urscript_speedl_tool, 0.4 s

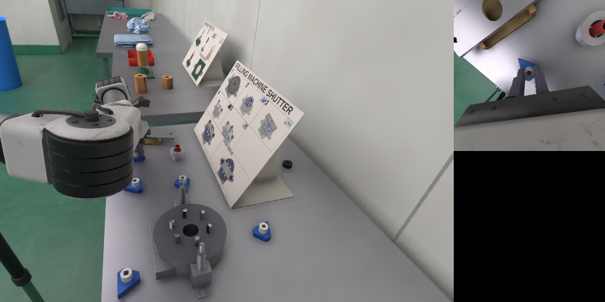R -242 471 664, 7 96 27, 97 0 -25, 19. Base. Camera 503, 5 56 83, 100 -8 0

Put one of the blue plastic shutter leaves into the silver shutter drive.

speedl(in_tool([-0.006, 0.036, -0.127, -0.05, -0.03, 0.29]), a=5)
rq_move(255)
set_base([0.000, 0.000, 0.000])
